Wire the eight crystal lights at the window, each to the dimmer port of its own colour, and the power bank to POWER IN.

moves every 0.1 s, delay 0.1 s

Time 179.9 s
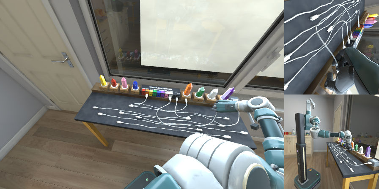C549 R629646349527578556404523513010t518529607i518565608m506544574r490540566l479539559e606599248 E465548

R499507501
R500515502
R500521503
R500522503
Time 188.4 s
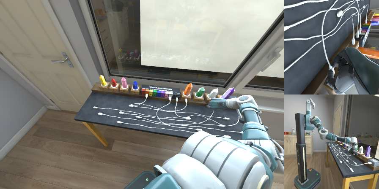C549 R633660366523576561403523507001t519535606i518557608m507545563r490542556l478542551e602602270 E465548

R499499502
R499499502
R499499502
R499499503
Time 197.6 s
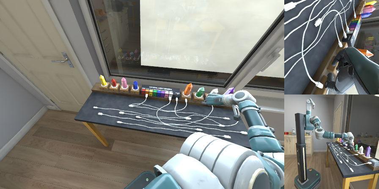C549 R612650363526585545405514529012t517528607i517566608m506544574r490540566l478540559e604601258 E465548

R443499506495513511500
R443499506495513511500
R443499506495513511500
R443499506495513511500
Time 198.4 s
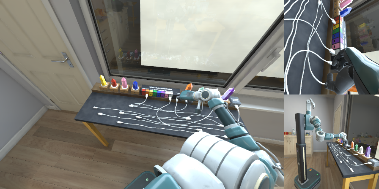C549 R568650366513596524420496560012t517528607i517566608m506544574r490540566l478540559e599609262 E465548

R444498505495513511500
R444498505494513511500
R444499505494512511500
R444500505495512511500
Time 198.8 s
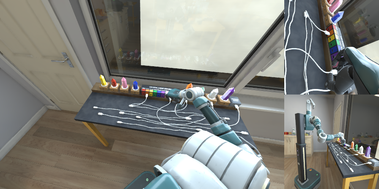C549 R545650368503599514433491574012t517528607i517566608m506544574r490540566l478540559e593615269 E465548

R444499505495513510500l500499501
R444499504495513510500
R444498504495513511500
R445500504494512511500
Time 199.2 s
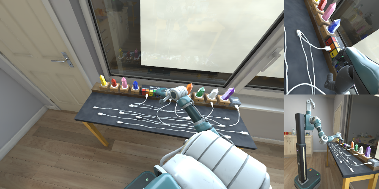C549 R526650370492599508447489584012t517528607i517566608m506544574r490540566l478539560e580624275 E465548

R445500504494512510500l501500500
R445500504495513510500
R445499503495513510500
R445500503495512510500
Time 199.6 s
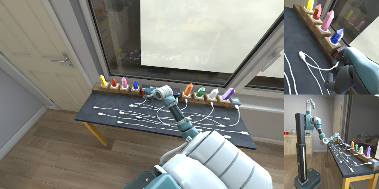C549 R503650371479598502464491593012t517528607i517566608m506544574r490540566l479539560e562631280 E465548

R446501504495512510500
R451510503495513510500
R461520502495513510500
R476530500495512510500
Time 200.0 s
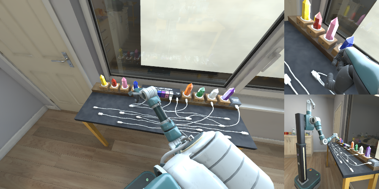C549 R484654373466594499482495598012t517528607i517566608m506544574r490540566l479539560e544636280 E465548

R490532499495512511500e490505487
R498530498495511509500e502503490
R501523498497508506500e503502493
R500515498499504503500
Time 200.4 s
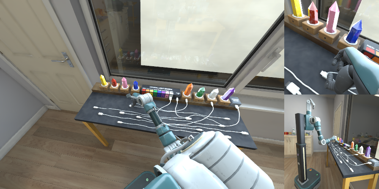C549 R481667373455589499498500600012t517528607i517566608m506544574r490540566l479539560e542638276 E465548

hold
R500501499500501500500
hold
R500499499500500500500
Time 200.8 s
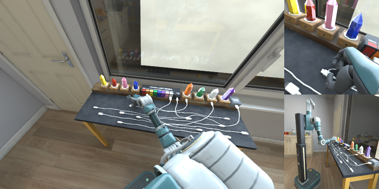C549 R481668373454589499499501600012t517528607i517566608m506544574r490540566l479539560e541638275 E465548

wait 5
R501499498
hold
hold
hold
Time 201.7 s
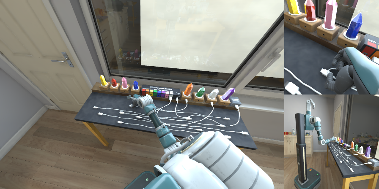C549 R481668373454589499499501600012t517528607i517566608m506544574r490540566l479539560e542638275 E465548

R499499499
R497500499500502500500e500499501
R495501498500503500500e500499501
R494502497500504500500e500500501
R495502497500504500500e500500501
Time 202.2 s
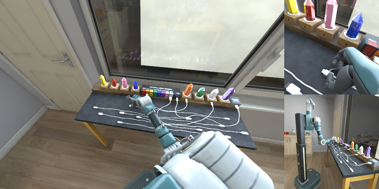C549 R479669372454589501503501600012t517528607i517566608m506544574r490540566l479539560e542638275 E465548

R494502496500504499500e500500501
R494502497500504499500e500500502
R494502497500504500500e499500502
R495503497499504500500e499499502
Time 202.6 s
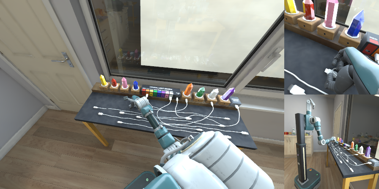C549 R477670372455589503509501600012t517528607i517566608m506544574r490540566l479539560e541638275 E465548

R496504497499504500500e500499501
R497504497500504499500e501499502
R498505498500503500500e503499502
R499505498e504499503
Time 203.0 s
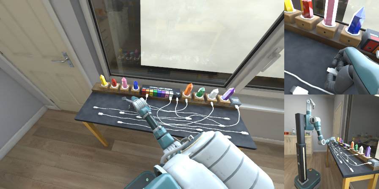C549 R476672371456589504514502599012t517528607i517566608m506544574r490540566l479539560e542638276 E465548

R499506498500501500500e503500502
R500505499
R500506499
R500505499
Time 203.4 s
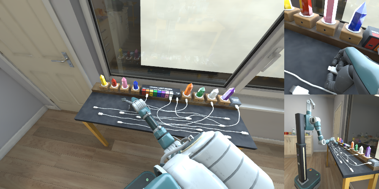C549 R476674371456590505515502599012t517528607i517566608m506544574r490540566l479539560e542638276 E465548

R499506498
R500499499
hold
hold
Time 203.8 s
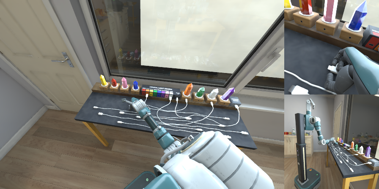C549 R476674372456590505515502599012t517528607i517566608m506544574r490540566l479539560e542638276 E465548

hold
hold
hold
hold
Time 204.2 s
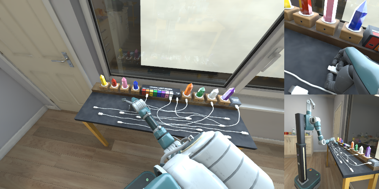C549 R476674371456590505515502599012t517528607i517566608m506544574r490540566l479539560e542638276 E465548

Rt500502500i500498500
R499500498t500505500i500495500
hold
Ri501495500
Rt500502500i500501500
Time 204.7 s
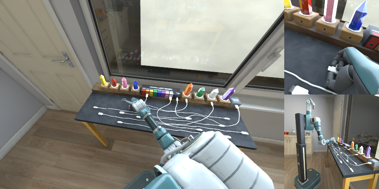C549 R476674371456590505515502599005t517532607i518562609m506544574r490540566l479539560e542638276 E465548

Rt500499499i500497499
Rt501503498i501494497m500500498r500500498l500500498
Rt501506497i502491496m500500497r500500497
R500499499t501507497i502491496m500500497r500500497l501500497
Rt500505498i501493497m500500497r500500497
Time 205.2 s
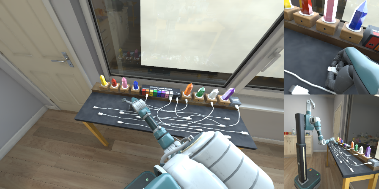C549 R476674371456590505515502599005t518532606i519560608m506544572r490540564l479539558e542638276 E465548

Rt500503499i500496499m500500497r500500497l501501497
Ri500495498m500500497r500500497
Rm500500497r500500497l500500498
Rm500500497r500501498l500501498
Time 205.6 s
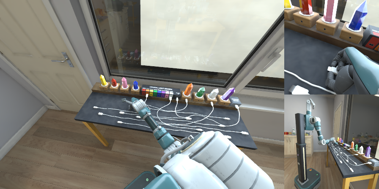C549 R476674371456590505514502599005t518532607i518560608m506544567r490540559l479539554e542638276 E465548

hold
hold
R496498497m500501499r499501499l500501499
R492497494
R489497492e497500500
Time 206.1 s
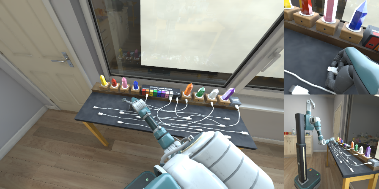C549 R475674370456590505515502599005t518532607i518560608m506545565r490541558l479541553e541638275 E465548

R488499491e500500502
R489499492e502499503
R488500491t500504498e500499502
R489500492t500505498i501494497r500501499
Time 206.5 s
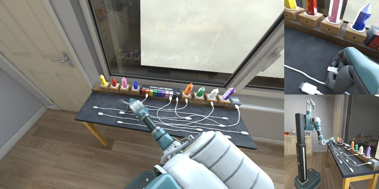C549 R471674368456590505514502599005t518532607i518560608m506545564r490542558l478542552e541638276 E465548

R489501492i501493497m500500499l500499499
R492501494t500506497i501492496r500501499
Rt501507497i502491496r500501499l500500499
Rt501508496i502491495m500500499
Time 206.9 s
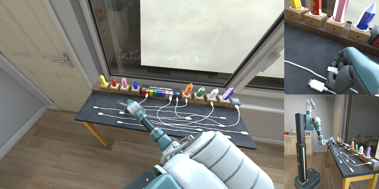C549 R468674366456590504514502599005t518532607i518560608m506545564r490543557l478541551e540638275 E465548

hold
hold
Rt500506497i501493496
Rt500505498i501494497
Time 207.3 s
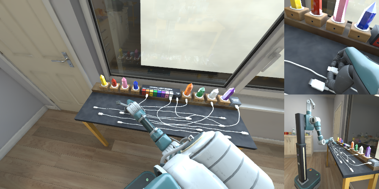C549 R468674366456590505514502599005t518532607i518560609m506545563r490543556l478542551e540638275 E465548

Rt499503499i500497498m500500503r500499502l501500501
Rt499498500i499503499m500499506r500498506l501498505
Rt499495501i499506499m500499510l501497506
Rt500496500m500499508r500499504l501498507
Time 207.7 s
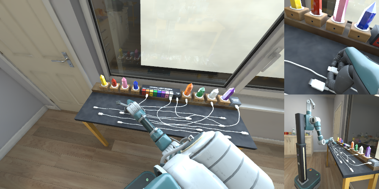C549 R468674366456590505514502599008t517530607i518563608m507544569r490541561l478540555e540638275 E465548

Ri500504500m500500506r500500503l501499505
Ri500501500r500500504
Rm499501503r500500505l501500503
R500498498r500499505
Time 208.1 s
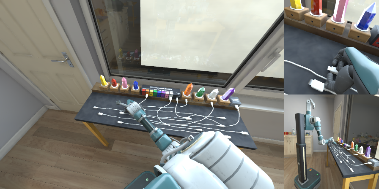C549 R468674366456590505514502599012t518528607i518566608m506543575r490541566l479539561e540638275 E465548

R502492498
R506486498r500499502
R513485498m500500499l500500499
R518489496r500500499
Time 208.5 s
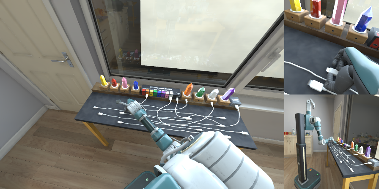C549 R471670366456590505515502599012t518528607i518566608m506544576r490540569l479539562e542638275 E465548

R518493496r500500498l500500498
R513495497r500500498
R507496498r500500498
R502498499
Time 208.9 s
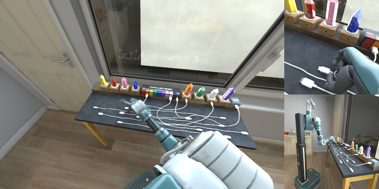C549 R476668365456590505515502599012t518528607i518566608m506544575r490540567l479539560e547637274 E465548

hold
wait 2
R499500499
R497502499500499500500
R496503499
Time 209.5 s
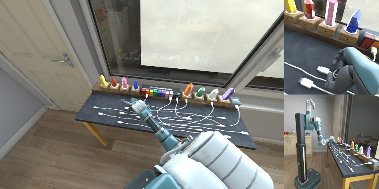C549 R476668365456590504514502599012t518528607i518566608m506544575r490540566l479539560e547637274 E465548

R495504499500499500500
R495503499500499500500
R495503499
R496504499500499500500
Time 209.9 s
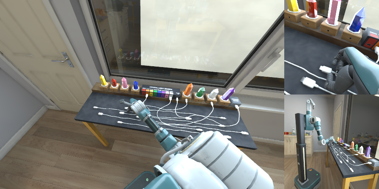C549 R474670365456590504513502599012t518528607i518566608m506544575r490540566l479539560e546637275 E465548

R497505499
R498505499
R499504499501499500500
R499505499
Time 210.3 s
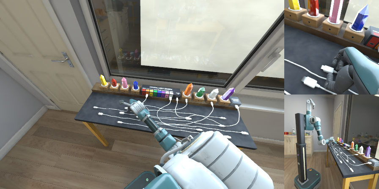C549 R473672365456590503512502599012t518528607i518566608m506544575r490540566l479539560e545638275 E465548

R500506498500499500500
R499506498
R500505499
R500505499
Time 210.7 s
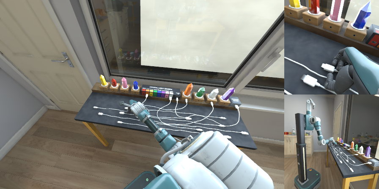C549 R473674365456590503511502599012t518528607i518566608m506544575r490540566l479539560e545638274 E465548

R500499499
hold
Rt499500500
hold
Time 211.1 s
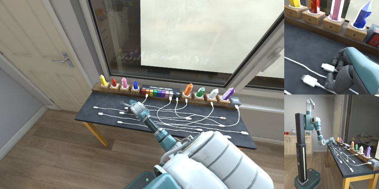C549 R473674365456590503511502599012t518528606i518566608m506544575r490540566l479539560e545638274 E465548

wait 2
R500500499t500502500i500498500
R500501499t500505500i500495500
hold
Ri501495500
Ri501495500
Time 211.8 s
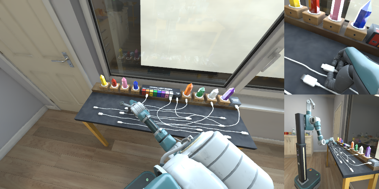C549 R473674365456590503511502599006t518532606i518561608m506544574r490540566l479539560e545638275 E465548

Rt499500500i500499500
Rt500508496i501491495m500500498r500501498l500500499
Rt501517491i503483489m501500497r500500497l500500497
Rt503524486i505477484m500500497r500500497
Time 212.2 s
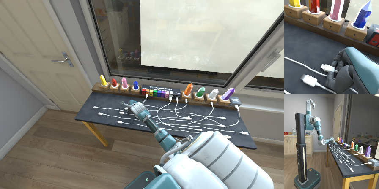C549 R473675365456590503511502599005t518532606i518560608m506544573r490540565l479539559e545638275 E465548

Rm500500497r500500497l501500497
Rm500500497r500500497
R499495498m500500497r500500497l501501498
R499486497t503524485i505476483m500500497r500500497l500500498
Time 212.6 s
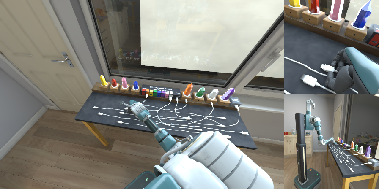C549 R473674365456590503511502599004t518533607i519560609m506544568r490540561l479540555e545638274 E465548

R499477492
R499470484m500500497r500501497l500500498
R498470477
R497473475t502525484m500500497l500501498
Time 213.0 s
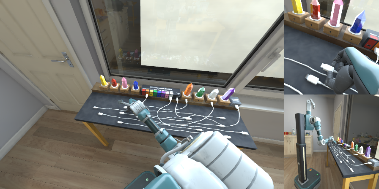C549 R473664360456590503511502599004t520532607i518560609m506544565r490541558l479540553e546638272 E465548

R498478476
R498482480m500501498r500501499l500501499
R499488485
hold
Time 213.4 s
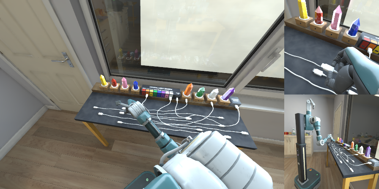C549 R472657352456590503511502599005t520533607i518560609m506545563r490541557l478541552e547639268 E465548

Rr499501499l500501499
hold
hold
hold
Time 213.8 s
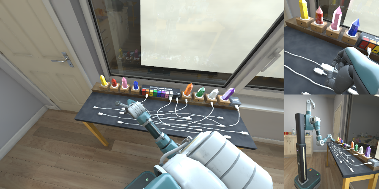C549 R472657352456590503511502599005t520533607i518560609m506545563r490542556l478542551e547639268 E465548

hold
hold
R502494508500501500500
R505489518500502500500
R510489525500509500500e493498517
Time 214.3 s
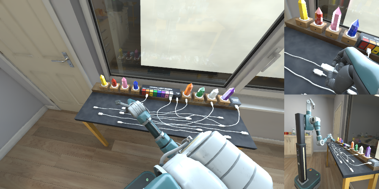C549 R473654357456590504513502599005t520533607i518560609m506545563r490542556l478542551e546638271 E465548

R514494526500516500500e488499511
R519497526500520499500e488499509
R523498525501521499500e493498511
R529499521500521499500e501498510
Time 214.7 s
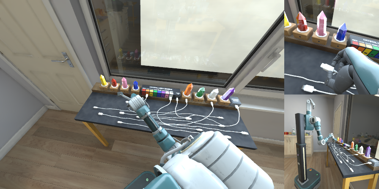C549 R480653366459590514536502593005t520533607i518560609m506545563r490542556l478542551e542638275 E465548

R533499516500521500500e502499505
R536499509500521500500
R537500504500521500500
R538499500500521499500
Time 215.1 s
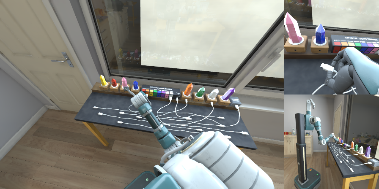C549 R497653372465590526564503577005t520533607i518560609m506545563r490542556l478542551e542638275 E465548

R538499499500521499500e505500496
R538500499500521499500e511498501
R538500499500521499500e512498503
R537500499500521499500
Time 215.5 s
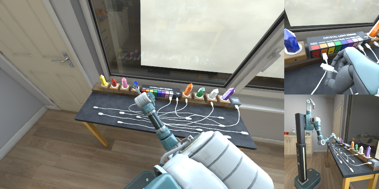C549 R510653372474590534582502558005t520533607i518560609m506545563r490542556l478542551e545638274 E465548

R537499499500521499500
R537499499500520500500
R537499499500520500500
R536500500500521499500
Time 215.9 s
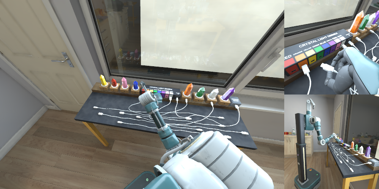C549 R526653373484590540595502532005t520533607i518560609m506545563r490542556l478542551e544638274 E465548

R534501500500521499500e496498508
R530503501500521499500e496498510
R526505503501521499500
R518510504500521499500
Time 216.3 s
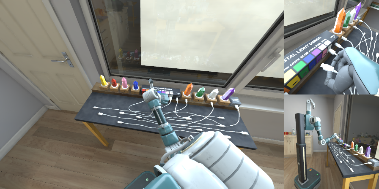C549 R539654374498590543600501503005t520533607i518560609m506545563r490542556l478542551e541637277 E465548

R510514505500520500500
R504515506500514500500
R502515505500507500500
R501509503
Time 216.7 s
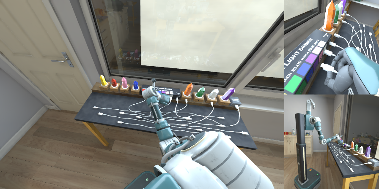C549 R542660376506591542599501483005t520533607i518560609m506545563r490542556l478542551e535636281 E465548

hold
hold
hold
R499500502501496499500
R499501505502493499500
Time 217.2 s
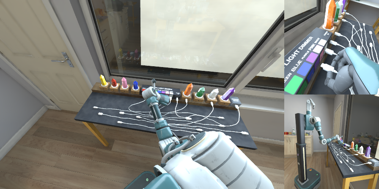C549 R542661377506591542599501484005t520533607i518560609m506545563r490542556l478542551e536636281 E465548

R499500505501494500500
R500499504
R500499503500499500500
R501500502
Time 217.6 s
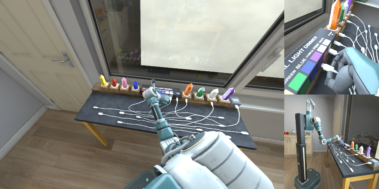C549 R542662379504590543599501490005t520533607i518560609m506545563r490542556l478542551e537636282 E465548

R501499501
R501499502
R500499503
R500498503
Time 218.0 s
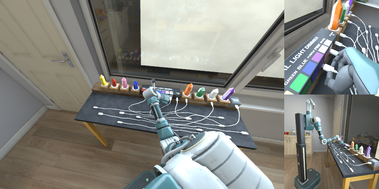C549 R542662380504590543600500490005t520533607i518560609m506545563r490542556l478542551e537636283 E465548

R500498503
hold
hold
hold
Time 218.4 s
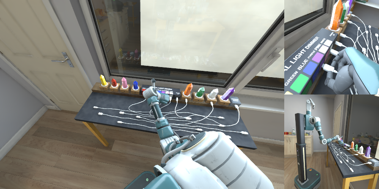C549 R542662381504590543599500490005t519533607i518560609m506545563r490542556l478542551e537636283 E465548

R500498503501502500500t502528480i506473479r500501500
R500498504501504500500t503529479i507473478
R500497505501506500500t503529479
R499497506501507500500i507472478
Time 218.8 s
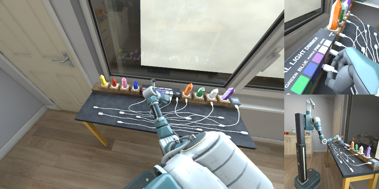C549 R542662381506590543599500485004t519533607i518560609m506545563r490543556l478542551e535635285 E465548

R500498507500507500500
R500498507500506500500
R501499505500504500500
hold
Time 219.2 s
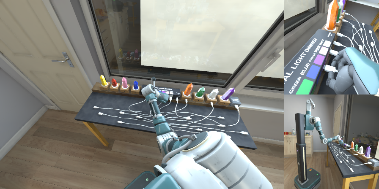C549 R543662382510590542597500477004t516534607i518561609m506545563r490543556l478542551e532634288 E465548

hold
R500499502t505522486i506476484
R499499500t502508496i502491496
R499499498t500499500i500501500
